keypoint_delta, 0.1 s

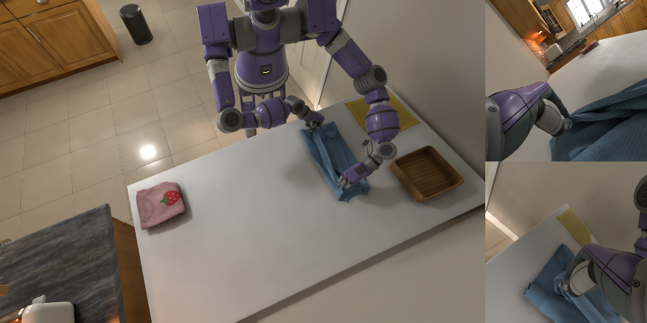R 257 983 681, 9 97 -24, 95 0 33, 0, tips 18 41 123, 16 57 125, 7 45 63, -11 43 56. L 338 993 396, -26 95 -17, 82 31 48, 0, tips 16 -40 123, 17 -56 125, 7 -45 63, -10 -43 56. Base. Camera 1833, -8 88 47, 100 9 0

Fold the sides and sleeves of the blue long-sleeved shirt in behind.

R505490493500500505500500504t502532483i507467481m500500501r500499500 L500500500t504468483i506531482m500500500r500500500
